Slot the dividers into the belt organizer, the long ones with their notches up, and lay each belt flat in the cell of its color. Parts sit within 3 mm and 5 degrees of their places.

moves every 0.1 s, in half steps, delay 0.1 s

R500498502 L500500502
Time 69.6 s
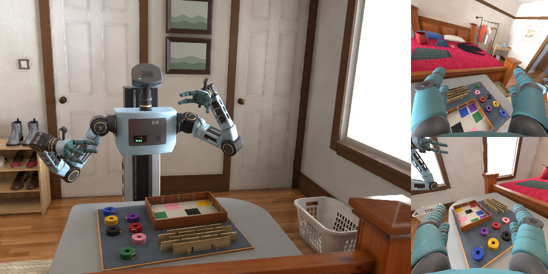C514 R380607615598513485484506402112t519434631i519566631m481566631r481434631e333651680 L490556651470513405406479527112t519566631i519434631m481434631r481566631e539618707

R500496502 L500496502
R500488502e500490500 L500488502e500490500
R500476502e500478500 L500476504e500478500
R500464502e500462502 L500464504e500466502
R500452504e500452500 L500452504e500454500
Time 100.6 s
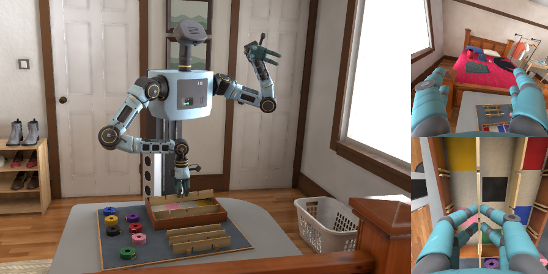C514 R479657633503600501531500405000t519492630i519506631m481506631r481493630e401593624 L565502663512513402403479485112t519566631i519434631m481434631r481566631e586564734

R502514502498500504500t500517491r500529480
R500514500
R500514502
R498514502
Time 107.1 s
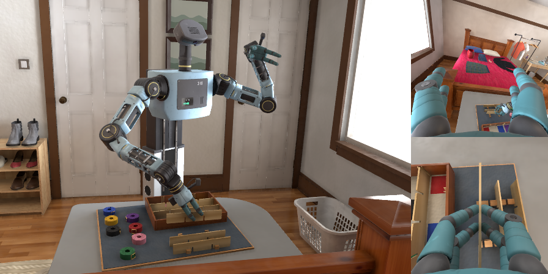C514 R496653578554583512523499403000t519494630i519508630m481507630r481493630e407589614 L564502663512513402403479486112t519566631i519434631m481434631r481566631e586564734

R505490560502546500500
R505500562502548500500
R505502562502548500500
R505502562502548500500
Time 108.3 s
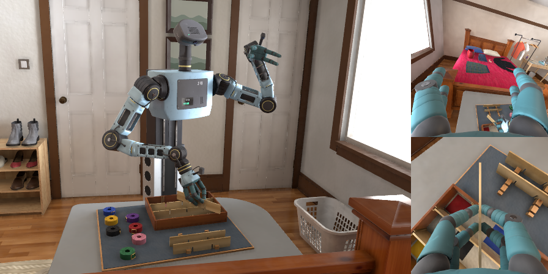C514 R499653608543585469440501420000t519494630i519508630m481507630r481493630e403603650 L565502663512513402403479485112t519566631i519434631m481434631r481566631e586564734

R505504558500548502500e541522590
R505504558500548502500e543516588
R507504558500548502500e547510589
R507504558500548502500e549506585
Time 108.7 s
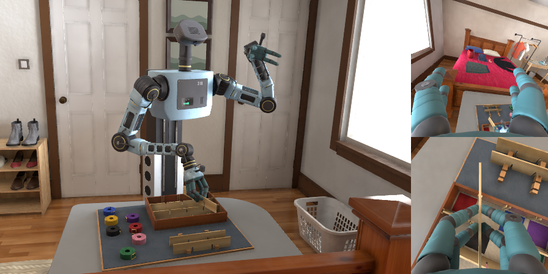C514 R500654618532585459420501440000t519494630i519508630m481507630r481493630e410606665 L565502663512513402403479485112t519566631i519434631m481434631r481566631e586564734

R507504558500548502500e550500581
R504504554500544502500e547498569
R503502544500538502500
R502502530500526500500
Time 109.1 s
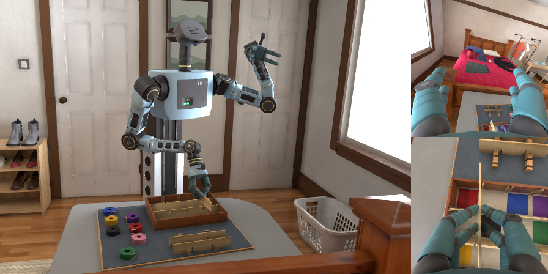C514 R501655626521586453408500460000t519494630i519508630m481507630r481493630e416606675 L565502663512513402403479485112t519566631i519434631m481434631r481566631e586564734

R500500516500514500500
hold
hold
hold
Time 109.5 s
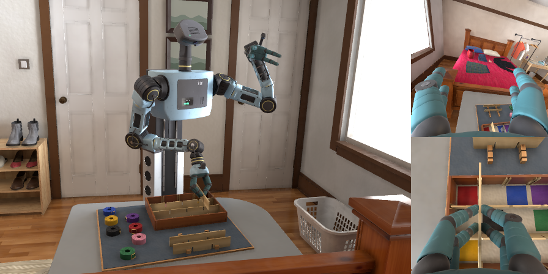C514 R501655628516586451405500468000t519494630i519508630m481507630r481493630e419605680 L565502663512513402403479486112t519566631i519434631m481434631r481566631e586564734

hold
hold
hold
R496500500
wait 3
R498500500
R500504500500500502500
R500508500502498504500
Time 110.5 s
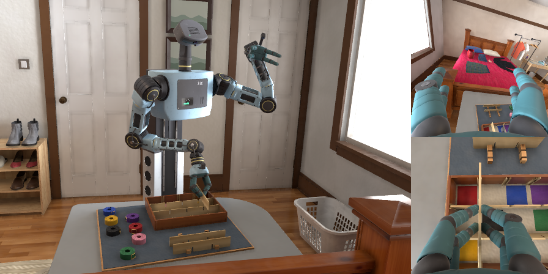C514 R501655628516586451405500468000t519494630i519508630m481507630r481493630e419605680 L565502663512513402403479486112t519566631i519434631m481434631r481566631e586564734

R500512502
R498514502
R496514502
R496514500t500518490r500527482
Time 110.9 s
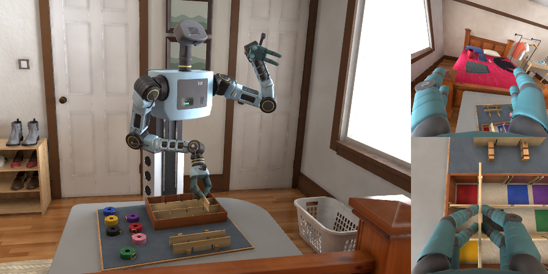C514 R501657629515586452405499468000t519494630i519508630m481507630r481493630e420605679 L565502663512513402403479486112t519566631i519434631m481434631r481566631e586564734

R498514498
R500514496
R500514496498500500500
R498514498494500499500
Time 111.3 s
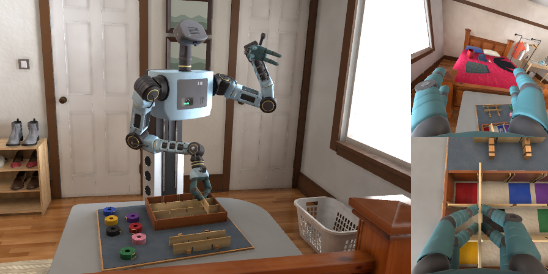C514 R501659628515586452405499468000t519494630i519508630m481507630r481493630e420606679 L565502663512513402403479486112t519566631i519434631m481434631r481566631e586564734

R496514502492500497500
R497514504492500497500
R497514504494500497500
R497514504
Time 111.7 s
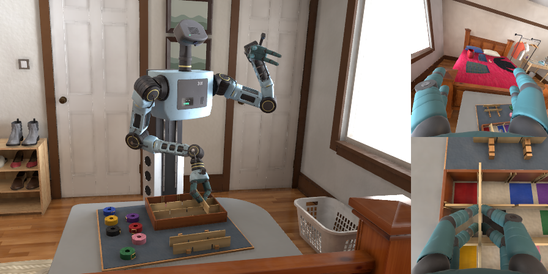C514 R501662628516584448405499468000t519494630i519508630m481507630r481493630e419605679 L565502663512513402403479486112t519566631i519434631m481434631r481566631e586564734

R498514502498500498500
R498514502
R498514502
R498514502
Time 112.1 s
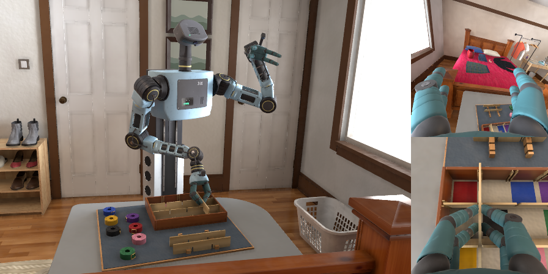C514 R501664629517583447405499468000t519494630i519508630m481507630r481493630e419605679 L565502663512513402403479486112t519566631i519434631m481434631r481566631e586564734

R498514502
R498514502
R498494500
hold
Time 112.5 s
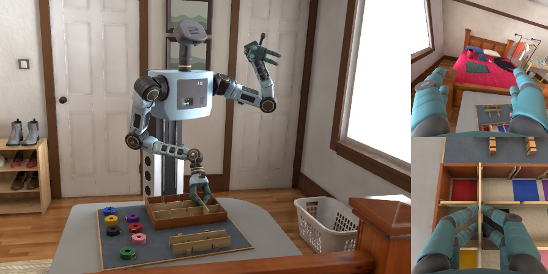C514 R501667629517583447405499468000t519494630i519508630m481507630r481494630e420606679 L565502663512513402403479486112t519566631i519434631m481434631r481566631e586564734

hold
hold
hold
hold
hold
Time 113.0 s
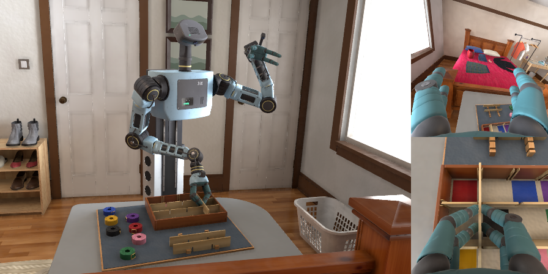C514 R501665629517583447405499468000t519494630i519508630m481507630r481494630e420605679 L565502663512513402403479486112t519566631i519434631m481434631r481566631e586564734

R498498502498500500500
R498500502
R498504502
R498510502
R498514502
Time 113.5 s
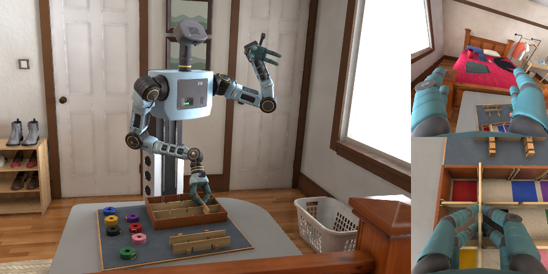C514 R501666629517583446405498468000t519494630i519508630m481507630r481494630e420605679 L565502663512513402403479486112t519566631i519434631m481434631r481566631e586564734

R498516500
R498514500
R498514500
R498512500
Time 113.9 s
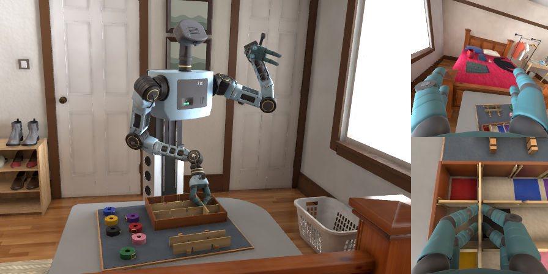C514 R501668629517583447405498468000t519494630i519508630m481507630r481494630e420606679 L565502663512513402403479486112t519566631i519434631m481434631r481566631e586564734

R498510500
hold
hold
R498500500t500517491
hold
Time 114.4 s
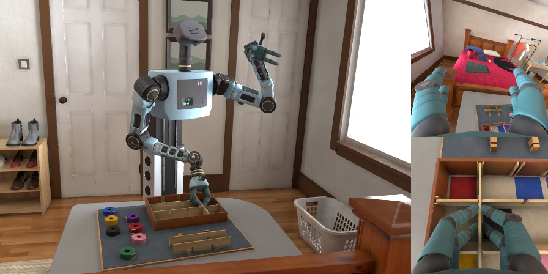C514 R501669629517583447405498468000t519493630i519509630m481508630r481493630e420606679 L565502663512513402403479486112t519566631i519434631m481434631r481566631e586564734

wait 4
Rt500510495i500483491m500483491r500516491
Rt500501499i500498499m500498499r500502499
Rt500498500i500502500m500502500r500498500
Rt500497500i500503500m500503500r500497500
R498500500
hold
R498490500
R498472502i500499500r500499500
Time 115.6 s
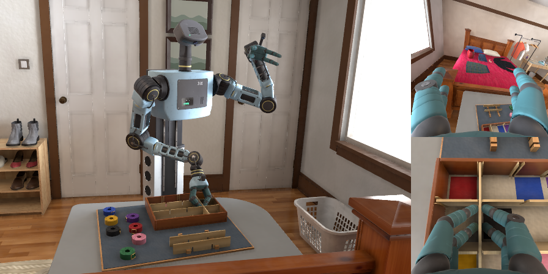C514 R501669629517583447405498468005t519490630i519511630m481511630r481490630e420606679 L565502663512513402403479486112t519566631i519434631m481434631r481566631e586564734

R498448502
R498426500t500498500i500500501
R497416494500496500500m500501501r500499501
R498422486500490500500t500498501i500502501r500498501e489498495
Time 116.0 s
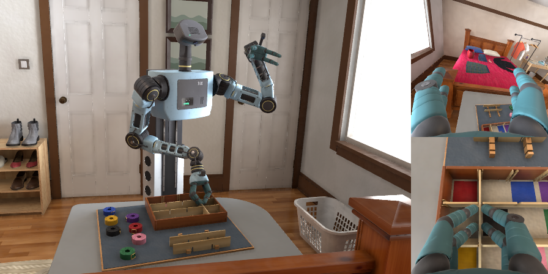C514 R501660629517583447405498468005t519489630i519511631m481511630r481489630e419605681 L565502663512513402403479486112t519566631i519434631m481434631r481566631e586564734

R497440472500480500500i500501500e481504476
R496466454500470500500m500501500e472508453
R495484442500462500500
R496494434500456498500
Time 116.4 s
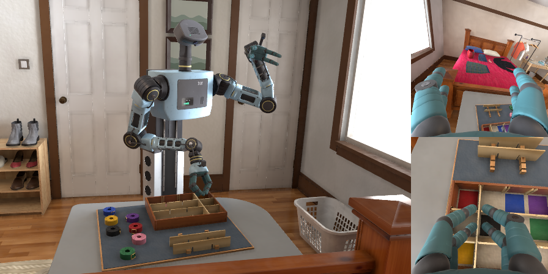C514 R501651625522583449409498459008t519488631i519512631m481512631r481488631e416605678 L565502663512513402403478486112t519566631i519434631m481434631r481566631e586564734

R496498432500454498500
R496498432500452498500
R496498432500454498500
R496498432500454498500e461488398
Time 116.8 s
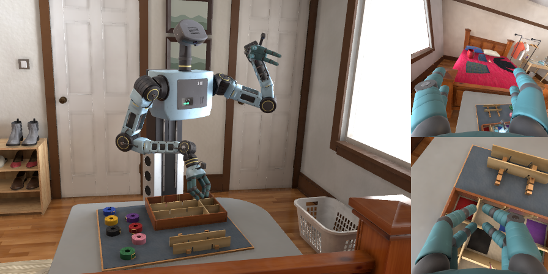C514 R501651613536583458425499434008t519488631i519512631m481512631r481488631e408606661 L565502663512513402403479486112t519566631i519434631m481434631r481566631e586564734

R496498432500454498500e463480394
R496498432500454498500
R498498432500454498500
R498498432502454498500
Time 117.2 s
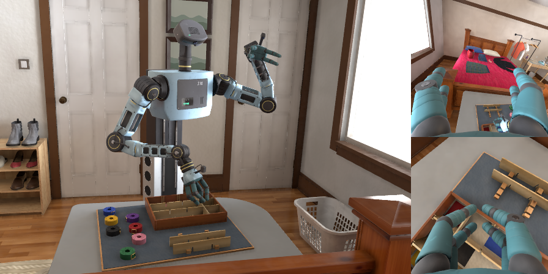C514 R501651601547583469445499416008t519488631i519512631m481512631r481488631e403602643 L565502663512513402403479486112t519566631i519434631m481434631r481566631e586564734

R498498432502454498500
R496498432502454498500
R496498432500454498500
R496498432500454498500
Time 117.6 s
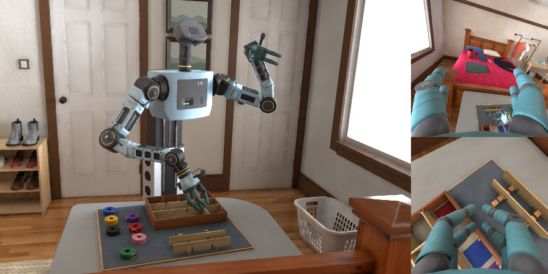C514 R501651592553583481467500406008t519488631i519512631m481512631r481488631e401597631 L565502663512513402403479486112t519566631i519434631m481434631r481566631e586564734

R498498432500454498500
R498498432502454498500
R498496432500454498500
R498496432500454500500
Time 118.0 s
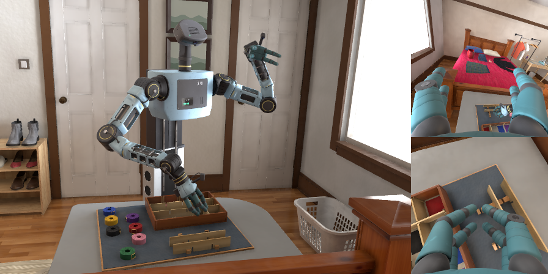C514 R500651580557582496493500400008t519488631i519512631m481513631r481488631e403591619 L564502663512513402403479485112t519566631i519434631m481434631r481566631e586564734

R498502434500454500500
R500514436500454498500
R502528447500462498500
R500544466500472498500
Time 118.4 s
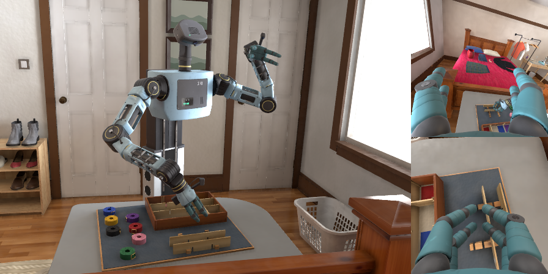C514 R500652568556582511519500402008t519488631i519512631m481513631r481488631e413589611 L564502663512513402403479485112t519566631i519434631m481434631r481566631e586564734

R500544482
R499532494
R498514498498498500500
hold
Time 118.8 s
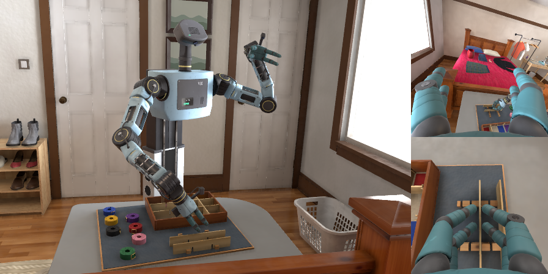C514 R500659564555581519532500405008t519488631i519512631m481513631r481488631e422591609 L565502663512513402403479485112t519566631i519434631m481434631r481566631e586564734

hold
R500498502
R500500502
R498510502
R498524500
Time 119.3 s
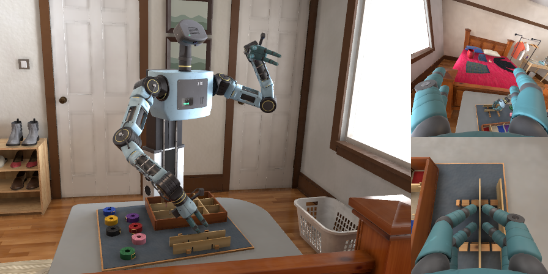C514 R500660564555581519532500405008t519488631i519512631m481513631r481488631e423591609 L565502663512513402403479485112t519566631i519434631m481434631r481566631e586564734

R498536500498502502500
R498542500
R498544500
R498540502500500500500
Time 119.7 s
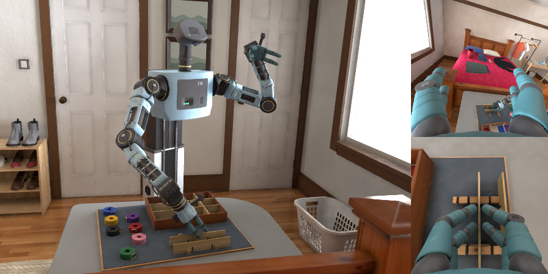C514 R500665563555582518531500405008t519488631i519512631m481513631r481488631e425592610 L564502663512513402403479485112t519566631i519434631m481434631r481566631e586564734

R498528502
hold
hold
hold
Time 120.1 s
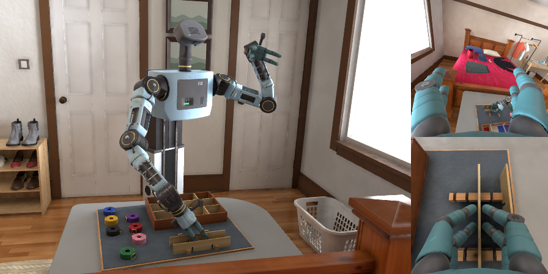C514 R500670563555582518531500405008t519488631i519512631m481513631r481488631e429593610 L564502663512513402403479485112t519566631i519434631m481434631r481566631e586564734

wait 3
R500498502
hold
hold
Rt500505500i500495500m500495500r500505500
hold
Rt500506500i500495500m500495500r500505500
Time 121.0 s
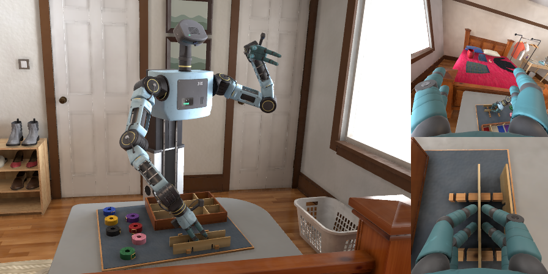C514 R500670564555582518531500405002t519491631i519509631m481510631r481490631e429593610 L565502663512513402403479486112t519566631i519434631m481434631r481566631e586564734

Rt500501500i500499500m500495500r500505500
Rt500507496i500489495m500490495r500510495
Rt500514492i500477487m500479488r500521488
Rt500521487i500469479m500470479r500530479
Rt500519489i500470480m500471481r500529481
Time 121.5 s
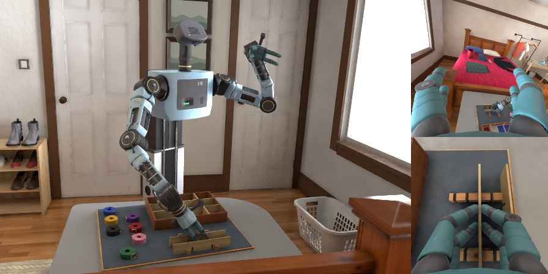C514 R500670564555582518531500405000t519493631i519508631m481508631r481493631e429593610 L564502663512513402403479486112t519566631i519434631m481434631r481566631e586564734

R500484502r500528481
R498454502
R495420507500496500500
R490394515500488500500
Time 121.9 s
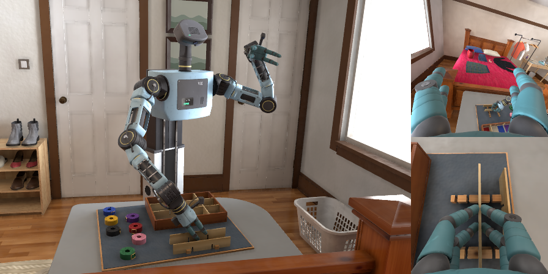C514 R500664564554582518532500405000t519494630i519508631m481507631r481493631e425592610 L565502663512513402403479486112t519566631i519434631m481434631r481566631e586564734

R481398528500478500500e440468485
R471428544500466500500
R464464555500456500500
R461488559500452500500
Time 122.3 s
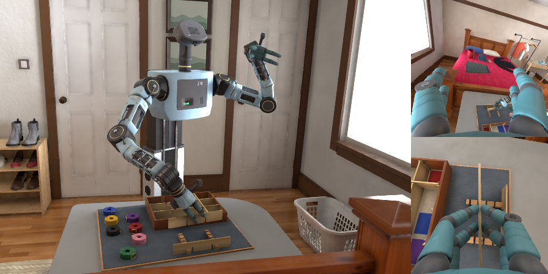C514 R496651570551582526547499411000t519494630i519508631m481507631r481493631e415588608 L564502663512513402403479486112t519566631i519434631m481434631r481566631e586564734

R461498559498450500500
R461504561498450500500
R461504561500450500500
R461504561500450500500
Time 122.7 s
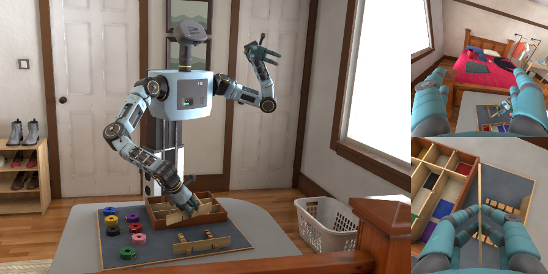C514 R490651580541583538570498428000t519494630i519508631m481507631r481493631e411586609 L564502663512513402403479486112t519566631i519434631m481434631r481566631e586564734

R461504561500450502500
R463504561498450502500
R463504561498450502500
R461504561498452502500
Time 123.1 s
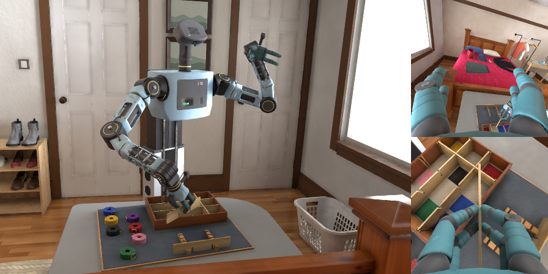C514 R483652590528584547587498451000t519494630i519508631m481507631r481493631e409585609 L564502663512513402403479486112t519566631i519434631m481434631r481566631e586564734

R461504561500452502500
R461504561500452500500
R461504561500450502500
R461504561498450502500
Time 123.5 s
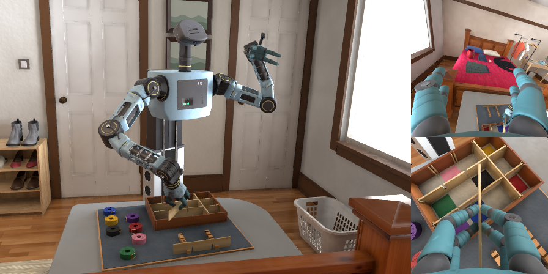C514 R476653600514584552597498477000t519494630i519508631m481507631r481493631e406584610 L564502663512513402403479486112t519566631i519434631m481434631r481566631e586564734

R463502563498450502500
R463502561498452502500
R463502561500452502500
R461504563500452502500
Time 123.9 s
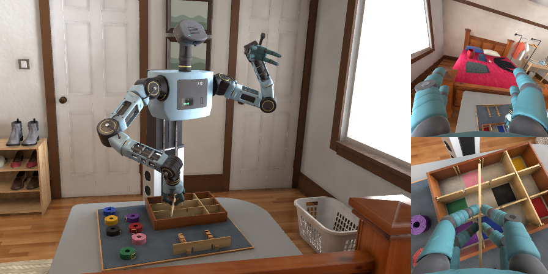C514 R471654609499585553600499502000t519494630i519508631m481507631r481493631e405583610 L564502663512513402403479486112t519566631i519434631m481434631r481566631e586564734

R465504559500456500500
R470504548498462500500
R478502535500472500500
hold
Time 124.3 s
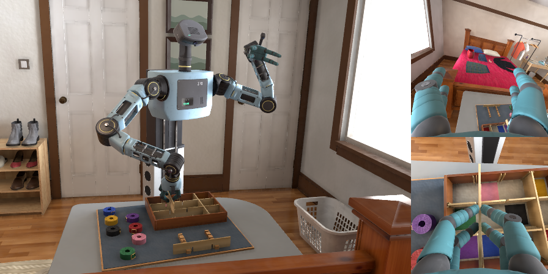C514 R464655619485585550596500529000t519494630i519508631m481507631r481493631e403582610 L564502663512513402403479486112t519566631i519434631m481434631r481566631e586564734

hold
R498498504t500518490m500471480
hold
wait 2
R500504500500500498500
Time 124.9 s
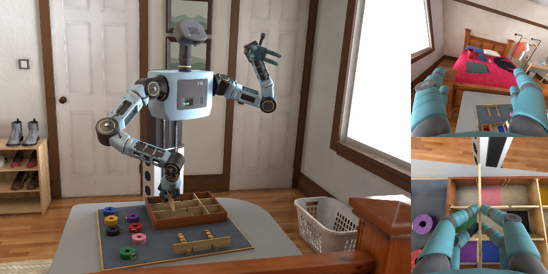C514 R464654620484585550595500531000t519494630i519508631m481507631r481493631e403582610 L564502663512513402403479486112t519566631i519434631m481434631r481566631e586564734

R498508498499500494500
R498512496
R498512498
R500514500
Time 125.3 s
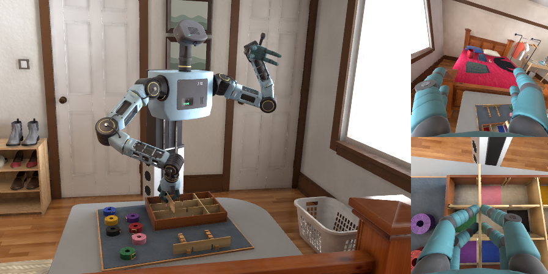C514 R464656620486585550595498531000t519494630i519508631m481507631r481493631e402582611 L564502663512513402403479486112t519566631i519434631m481434631r481566631e586564734

R500514502
R498514504
R498512504
R498512502504500502500
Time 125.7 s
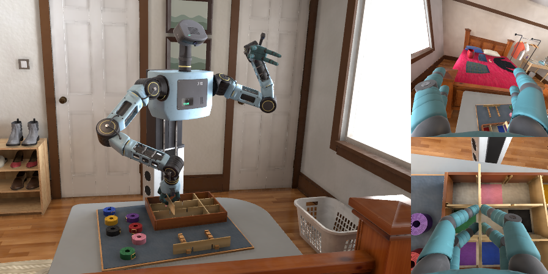C514 R464659620486585550595497531000t519494630i519508631m481507631r481493631e403583611 L565502663512513402403479485112t519566631i519434631m481434631r481566631e586564734

R500512500506500503500t500517491
R500514498508500503500
R500514498506500501500
R500514498504500502500
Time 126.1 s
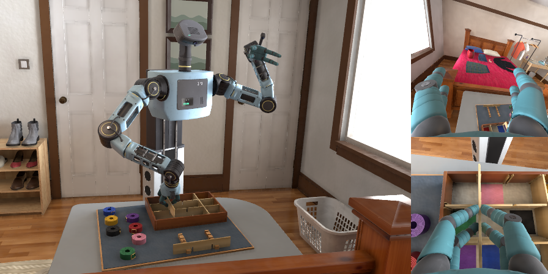C514 R464661620484583554595498531000t519494630i519507631m481507630r481493631e405586612 L565502663512513402403479485112t519566631i519434631m481434631r481566631e586564734

R500514500
R500514500502500500500
R500514500
R500514500
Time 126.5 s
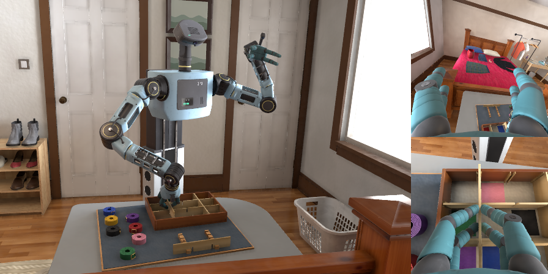C514 R464663619484582555595497531000t519494630i519507631m481507630r481493631e406587612 L564502663512513402403479485112t519566631i519434631m481434631r481566631e586564734

R500514500
R500514500
R500514500
R500494500
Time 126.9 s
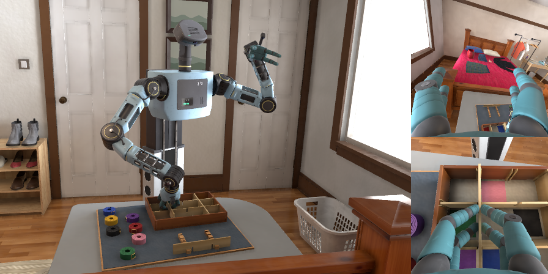C514 R464666619484582555595497531000t519494630i519507631m481507630r481493631e407588613 L564502663512513402403479486112t519566631i519434631m481434631r481566631e586564734

hold
hold
hold
hold
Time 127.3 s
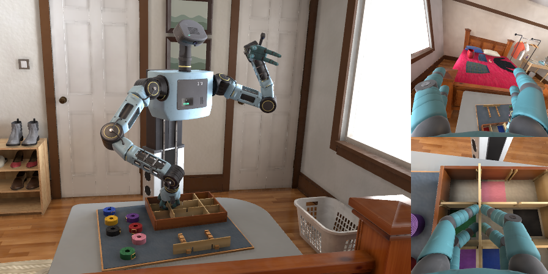C514 R464665619484582555595497531000t519494630i519507631m481507630r481493631e407588612 L564502663512513402403479486112t519566631i519434631m481434631r481566631e586564734

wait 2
R502496496498500500500
R503498494
R503504494
R502510496
R500512498
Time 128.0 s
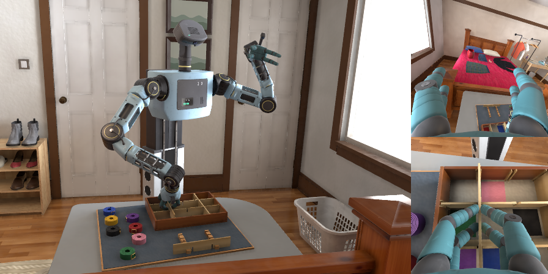C514 R464665619484582555595498531000t519494630i519507631m481507630r481493631e408588612 L564502663512513402403479486112t519566631i519434631m481434631r481566631e586564734

R498514500
R498514500
R498516500
R498512502
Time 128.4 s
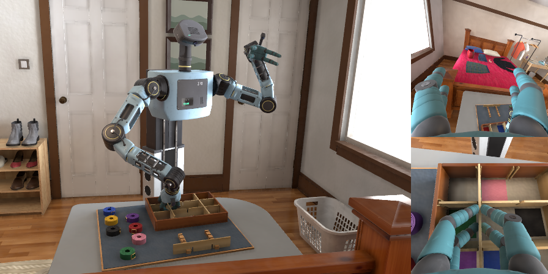C514 R464667618484582555595498531000t519494630i519507631m481507630r481493630e409589613 L565502663512513402403479485112t519566631i519434631m481434631r481566631e586564734

hold
R498502502
hold
hold
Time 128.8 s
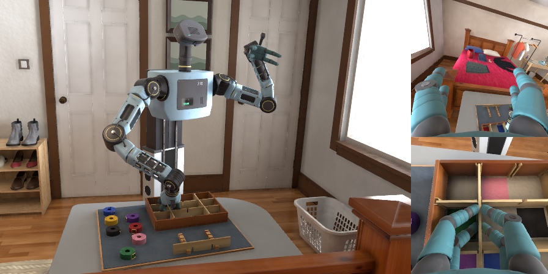C514 R464669618484582554595498531000t519494630i519507631m481507630r481493631e409589613 L565502663512513402403479485112t519566631i519434631m481434631r481566631e586564734

R500500502500500502500t500509496i500482491m500483491r500517491
Rt500501499i500498499m500498499r500502499
R500500500t500498500i500502500m500502500r500498500
Rt500497500i500504500m500504500r500497500
hold
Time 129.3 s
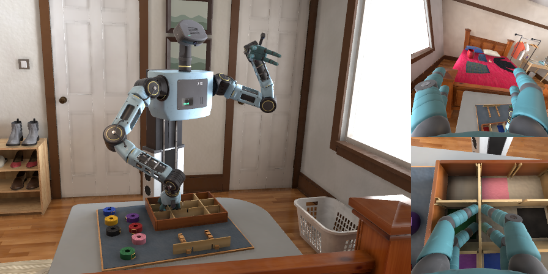C514 R464669618483582555595498531003t519491631i519510631m481510631r481491631e409589613 L565502663512513402403479486112t519566631i519434631m481434631r481566631e586564734

Rr500498500
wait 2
R498490502
R498472502
R498448502t500499500
